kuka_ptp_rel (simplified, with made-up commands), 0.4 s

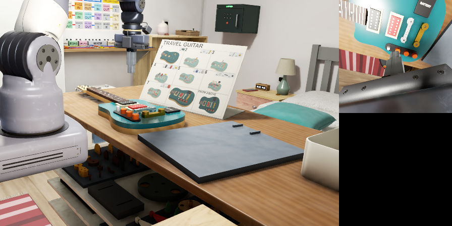R joints -25 29 89 0 62 -8, 454 169 192, 0 0 -100, 55 -84 0, 0. Torso joints 526. Base. Camera -177 -810 354, 62 74 -26, 78 -63 4

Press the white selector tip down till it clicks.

PTP_REL {A1 1.03, A2 0.32, A3 -2.22, A4 -0.01, A5 1.89, A6 -1.04}
GRIP(0.4)
